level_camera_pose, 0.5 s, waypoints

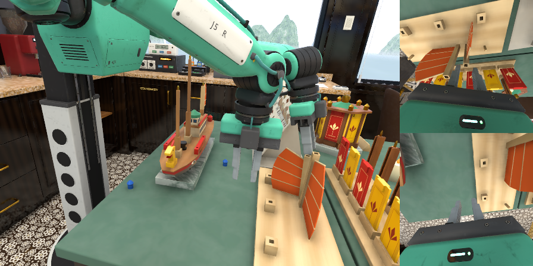R 105 250 414, 0 100 0, 97 0 -23, 26. L 290 234 530, 25 96 -15, 56 -2 83, 30. Base. Camera 1200, 2 36 93, 100 -4 0
R526562354500600500597500477026 L572558383525596485556498583030 B500500500

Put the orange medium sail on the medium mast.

L572572382525596485556499583030
